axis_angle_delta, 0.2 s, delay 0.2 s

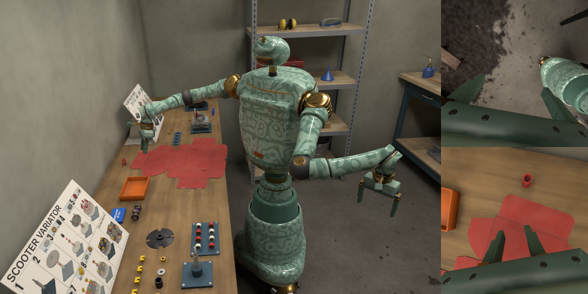R 514 -484 85, 25 -6 -97, -27 -96 -1, 38. L 154 573 83, 0 0 -100, 0 -100 0, 110. Base. Camera 1189 871 832, -60 -66 -46, -73 68 -4

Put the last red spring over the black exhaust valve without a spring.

right position: 0.0 0.0 0.0
left position: 0.0 0.0 0.0
base: -1.6 -2.5 6.0
